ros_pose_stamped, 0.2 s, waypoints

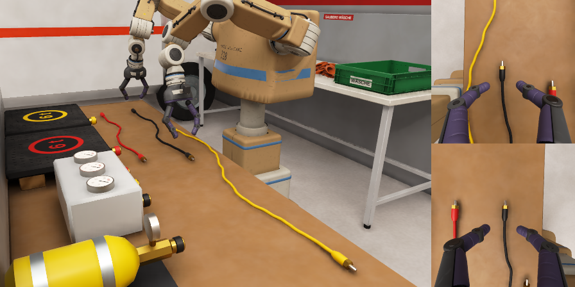R 379 -359 84, 0 -34 -94, -100 -1 0, 47, tips 0 -32 146, 0 32 147. L 381 179 82, -2 34 -94, 100 4 0, 47, tips 0 32 146, 0 -32 147. Base. Camera 822 1182 448, -45 -82 -35, -88 48 1
right_pose: {position: {x: 0.3789, y: -0.3587, z: 0.0842}, orientation: {x: 0.699, y: -0.695, z: 0.122, w: 0.120}}
right_gripper: {position: 0.0472}
right_thumb: {thumb_x: 0.0000, thumb_y: -0.0318, thumb_z: 0.1460}
right_index: {index_x: 0.0000, index_y: 0.0321, index_z: 0.1468}
left_pose: {position: {x: 0.3814, y: 0.1792, z: 0.0818}, orientation: {x: -0.684, y: -0.709, z: -0.120, w: 0.127}}
left_gripper: {position: 0.0469}
left_thumb: {thumb_x: 0.0000, thumb_y: 0.0316, thumb_z: 0.1461}
left_index: {index_x: 0.0000, index_y: -0.0319, index_z: 0.1468}
base: {forward: 0.0000, left: 0.0000, turn_left: 0.000}

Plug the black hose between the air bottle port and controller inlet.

right_pose: {position: {x: 0.3754, y: -0.3729, z: 0.0581}, orientation: {x: 0.698, y: -0.695, z: 0.122, w: 0.120}}
right_gripper: {position: 0.0341}
right_thumb: {thumb_x: 0.0000, thumb_y: -0.0240, thumb_z: 0.1450}
right_index: {index_x: 0.0000, index_y: 0.0222, index_z: 0.1452}
left_pose: {position: {x: 0.3794, y: 0.1877, z: 0.0561}, orientation: {x: -0.691, y: -0.701, z: -0.125, w: 0.125}}
left_gripper: {position: 0.0382}
left_thumb: {thumb_x: 0.0000, thumb_y: 0.0254, thumb_z: 0.1450}
left_index: {index_x: 0.0000, index_y: -0.0235, index_z: 0.1452}
base: {forward: 0.0002, left: -0.0001, turn_left: 0.000}
